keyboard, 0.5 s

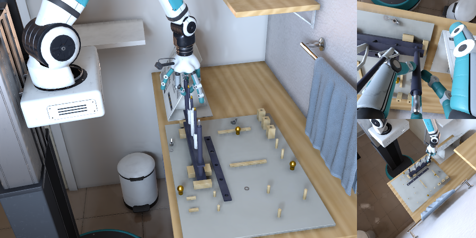R -10 706 1250, -1 100 -1, 61 1 79, 14, tips 0 -15 146, 89 -29 145, 9 12 146, -8 12 146, -89 -29 145. Camera 1635, -3 55 83, 100 6 0

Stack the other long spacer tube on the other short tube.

> d7 r92 s2 q2 z17 thumb 0 -10 0 index 18 -6 -11 middle 6 8 1 ring -7 8 1 little -18 -6 -10
